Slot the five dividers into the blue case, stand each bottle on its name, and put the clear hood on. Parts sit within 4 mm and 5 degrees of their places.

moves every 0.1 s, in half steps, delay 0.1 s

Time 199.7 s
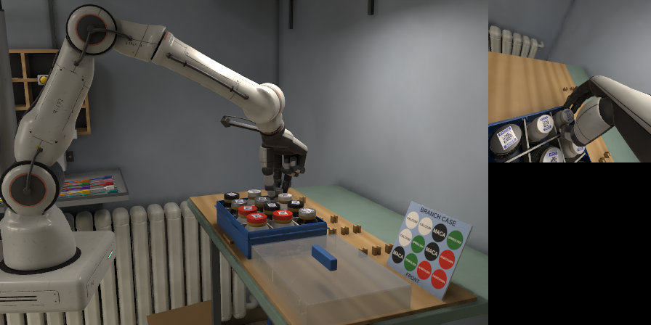C513 R519592561499600503545498589039t521537676i534597678m509597677r485559584l469559577e417487504

Rt500499501r500499507l501498504
R498496500r500500503
R498484500r500500503l501500503
R499470496t500503500i500498501m500498501
R501452478500504500500t500505500i500496501m500496501
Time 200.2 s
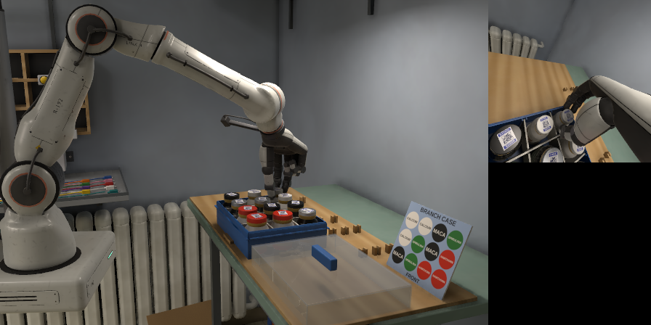C513 R519591561499600503546498589040t521535677i534597678m509598677r486558593l470555583e417487504

R504444454500510500500i500495500m500496500r500499500
R509460425500518500500t500503499i500497499m500498499
R512486401500522500500t501508498i499495498m500496498r500500497l500501498
R516500387498524502500t500501500i500499500m500499500r501500500l500501500
R516498387498524502500t500498501i500501501r500500501l500500501
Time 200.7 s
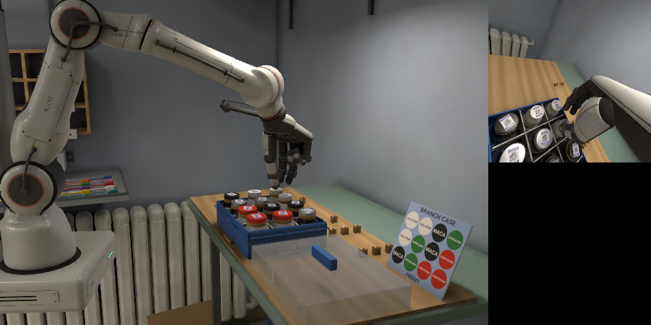C513 R521581546500600503556497583028t522542676i534591677m509593677r486557593l470555584e411484499

R516500389498524502500
R516498389498524500500
R516500391496524500500
R516500387496524500500
R516500389496524501500
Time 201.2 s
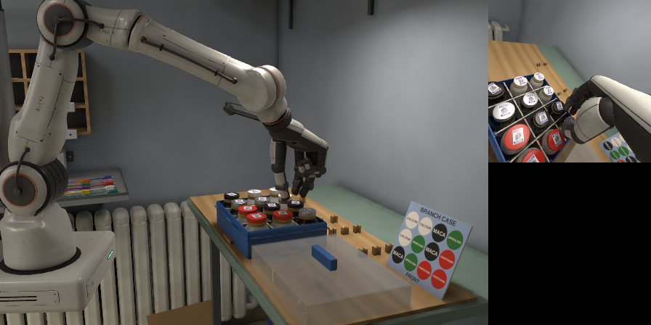C513 R526581516500600503573498568030t521541677i534592678m509592678r486557594l469555585e408483493

R516500389498526502500
R516498391498524500500
R518498389496524500500
R516498391496524500500
R515500395496524500500
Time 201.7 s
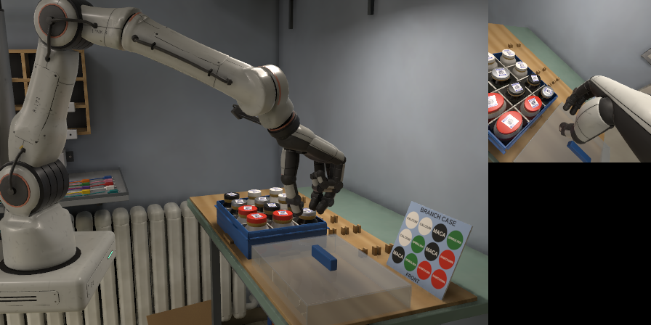C513 R531581486500600502587499550030t521541677i534592678m509592678r486557594l469555585e410484487

R514506407496522500500
R511512427496518500500
R506516450498512500500
R503514472498508500500
hold
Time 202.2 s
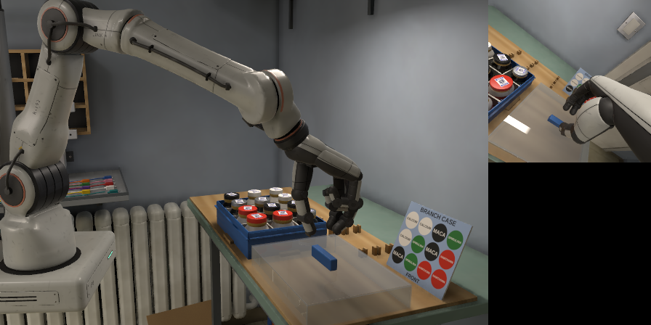C513 R535584463499600501594500533030t521541677i534592678m509592678r486557594l469555585e414486482

R498500500
hold
hold
hold
hold
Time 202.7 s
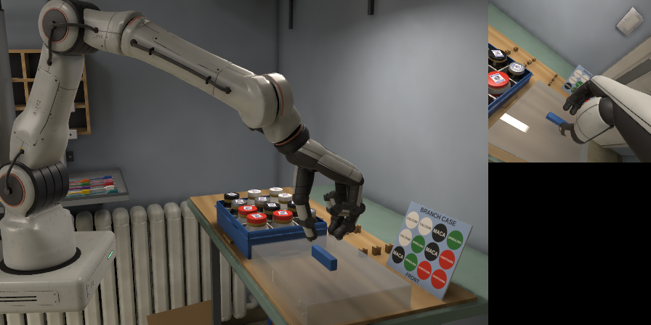C513 R535585462499600500595500532030t521541677i534592678m509592678r486557594l469555585e415487482

hold
hold
R498498502
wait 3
R500512500
R500528502
R498546504
R498552502
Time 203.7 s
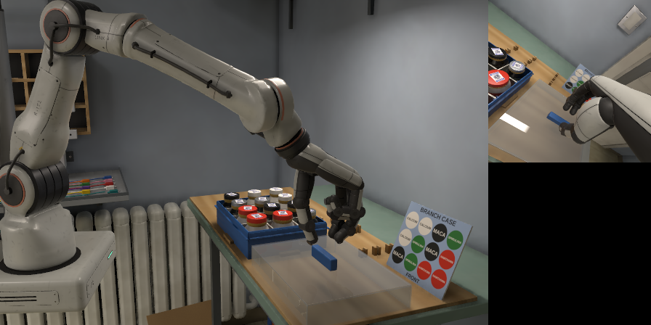C513 R536588462499600500595500532030t521541677i534592678m509592678r486557594l469555585e416487481

R498546500
R498528500
R496512501
hold
Rt500505500i500494500m500496500
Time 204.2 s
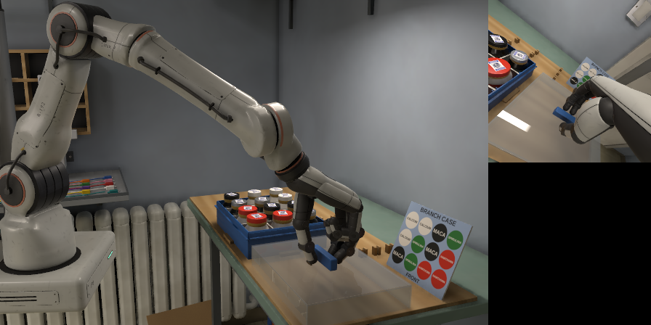C513 R535598463499600500595500532030t521541677i534592678m509592678r486557594l469555585e419489480

hold
R498502500t500506499i500493499m500495500
Rt500506499i500493499m500495500
Rt500505500i500494500
Ri499500500m500495500
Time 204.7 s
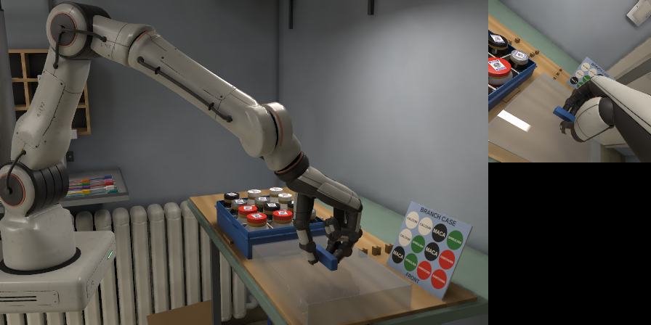C513 R535598463499600500595501532019t521546676i534585678m509587678r486557594l469555585e419489480

Rt500503500i500502500m500495500
Rt500499500m500495500
Rt500506498i500495499m500498498r500500499l501500499
Rt501513496i499491498m500496497r500500496l501500496
Rt502519494i498489497m500494496
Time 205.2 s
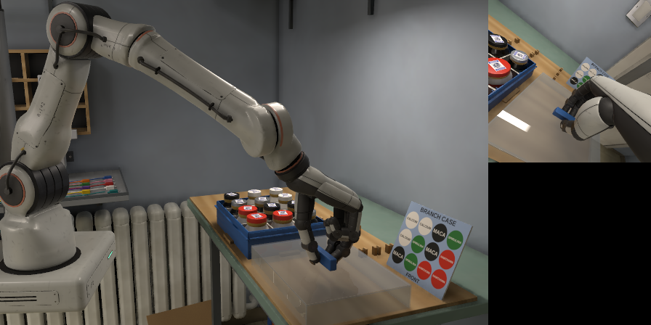C513 R535598463499600500595500532014t521548677i534584678m509582678r486557594l470555585e419489480

Ri498491497r500500496l501501496
R498494500r500500496l501501496
R498482500t502516495m499493497r500500496
R498458500r500501496l500501497
R498428500r500501496l500501497
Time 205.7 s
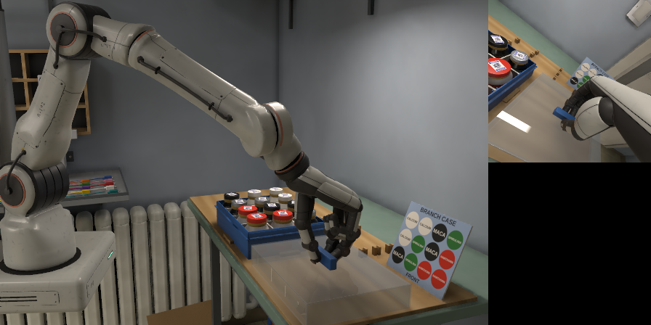C513 R535597463499600500595500532011t521550676i533582678m509583677r486557587l470556578e418488480

R498404502
R498396504r500501496l500501497
R491406523
R481430554
R472458581r499502498l500501498
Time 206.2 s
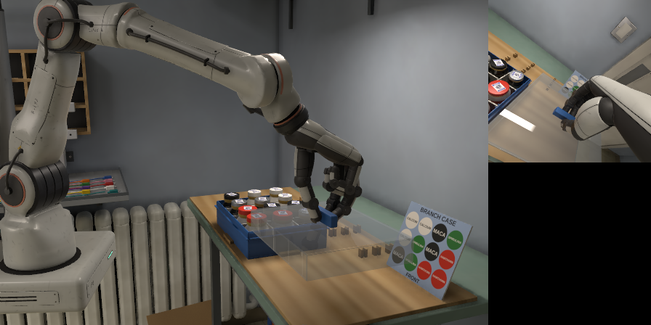C513 R535574464500600500595500531011t521550676i533582678m509582677r486558581l469558574e411485484

R466482595
R463494600
R465496598r500502499
R465496598
R465496598
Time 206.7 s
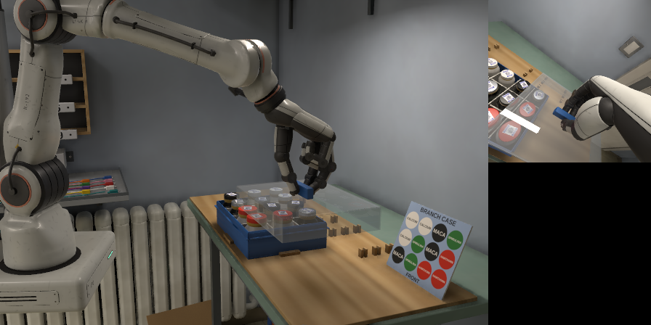C513 R527569489500600500595500531011t521550676i533582678m509582677r486560579l469559572e398480492

R463496600
R464496598
R466498596
R466498596
R469500587
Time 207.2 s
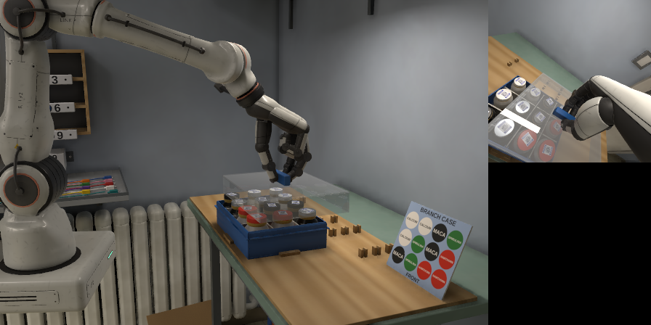C513 R517569516500600499595500531011t521550676i533582678m509582677r486561579l469559572e388479495

R475506569
R482520548
R489534527
R495536509
R498526500
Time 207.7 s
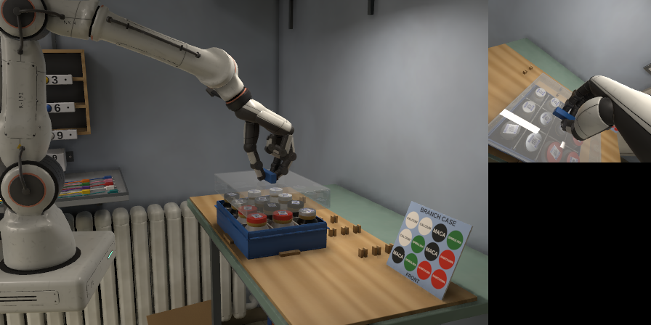C513 R512574533500600499595501531011t521550676i533582678m509582677r486561579l469559572e386479496

R498514498
hold
hold
hold
hold
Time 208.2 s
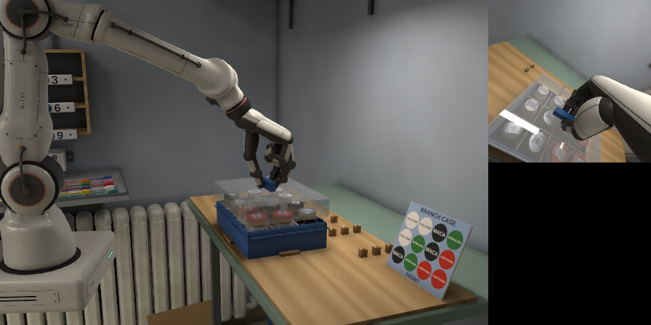C513 R511578533499600500595500531011t521550676i533582678m509582677r486561579l469559572e387479496

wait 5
R499498496
hold
hold
hold
R498504500502500500500
R498512500
